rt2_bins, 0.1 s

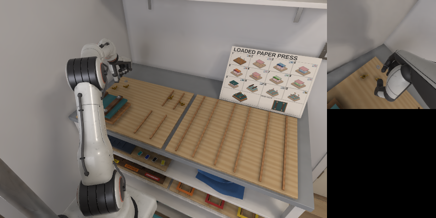R 711 413 85, 1 -1 -100, 96 28 0, 15, tips 24 41 155, 24 92 157, 9 61 105, -14 57 94, -30 55 85. Base. Camera -103 -316 742, 66 36 -66, 44 -90 -5

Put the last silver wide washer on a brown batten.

0 144 131 122 129 128 132 227 128 128 128 128 128 128 128 128 128 128 128 128 128 128 128 128 128 128
